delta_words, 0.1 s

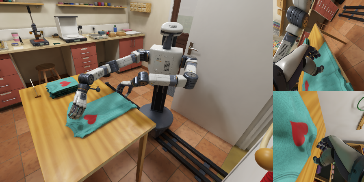R -339 561 572, -57 76 -31, 50 3 -86, 37, tips 16 23 123, 21 74 125, 4 76 124, -12 77 122, -28 79 109. L -70 562 801, -39 91 -15, 64 14 -76, 37, tips 15 -23 124, 21 -74 125, 4 -76 125, -12 -77 122, -28 -79 109. Base. Camera 625, 3 55 83, 100 -5 0

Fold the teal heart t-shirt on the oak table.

R left 10 down 7 away 8 tipnear 2 ccw 1 tipright 3 open 8t499494501i500502501m500501501r500500500l500500500 L left 13 down 6 away 15 tipnear 2 ccw 1 tipright 3 open 7t499506500i500498500m500501500r500500500l501500500 B500500500
